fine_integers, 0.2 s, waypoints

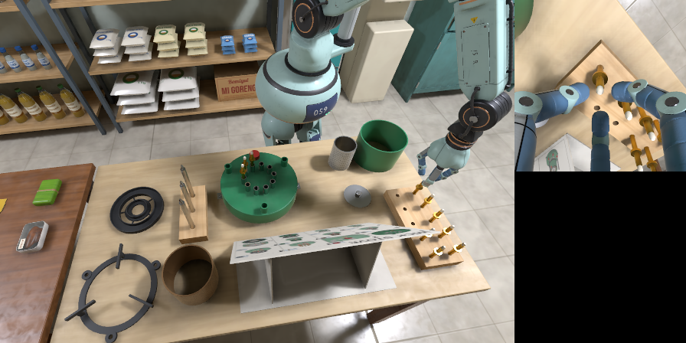R 511 56 120, 0 0 -100, 99 -12 0, 26, tips 0 -20 146, 18 10 146, -18 11 146. Base. Camera 654 -610 766, -52 30 -80, 52 86 -1
51142,5631,12039,-23487,-20791,-29,2551,0,-2028,14611,1841,1020,14618,-1799,1071,14626,0,0,0

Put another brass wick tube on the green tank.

51121,5634,10206,-23486,-20779,-25,1733,0,-1646,14612,1453,826,14616,-1505,875,14626,-76,-30,0
